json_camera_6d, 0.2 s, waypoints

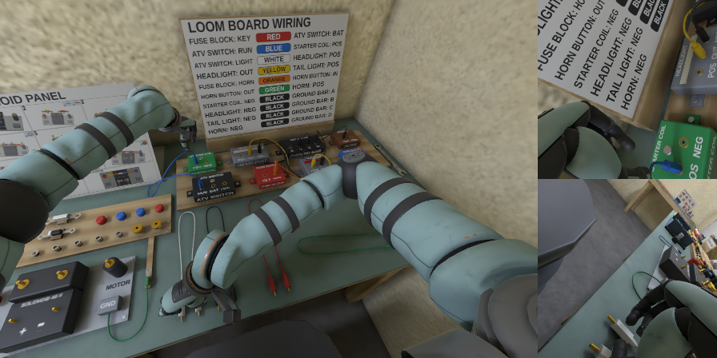R -170 273 454, -2 67 75, -96 19 -20, 10, tips 14 23 90, 14 56 91, 5 37 62. L -239 -107 656, -13 64 76, -24 72 -65, 13, tips 13 -22 104, 13 -57 105, 6 -37 63. Base. Head -16 43. Camera 545, 3 -67 -74
{"right": {"position": [-0.170, 0.273, 0.454], "rotation": [0.271, 0.722, -0.637, -0.962, 0.186, -0.198], "gripper": 0.010, "thumb": [0.014, 0.023, 0.090], "index": [0.014, 0.056, 0.091], "middle": [0.005, 0.037, 0.062]}, "left": {"position": [-0.239, -0.107, 0.656], "rotation": [0.961, 0.267, -0.065, -0.244, 0.722, -0.648], "gripper": 0.013, "thumb": [0.013, -0.022, 0.104], "index": [0.013, -0.057, 0.105], "middle": [0.006, -0.037, 0.063]}, "base": [0.000, 0.000, 0.000], "head": [-0.279, 0.751]}

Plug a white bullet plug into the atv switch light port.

{"right": {"position": [-0.182, 0.275, 0.452], "rotation": [0.262, 0.723, -0.639, -0.965, 0.180, -0.193], "gripper": 0.010, "thumb": [0.014, 0.024, 0.090], "index": [0.014, 0.056, 0.091], "middle": [0.005, 0.037, 0.062]}, "left": {"position": [-0.239, -0.107, 0.656], "rotation": [0.961, 0.268, -0.065, -0.244, 0.721, -0.648], "gripper": 0.012, "thumb": [0.013, -0.021, 0.104], "index": [0.013, -0.057, 0.105], "middle": [0.005, -0.037, 0.063]}, "base": [0.000, 0.000, 0.000], "head": [-0.282, 0.751]}
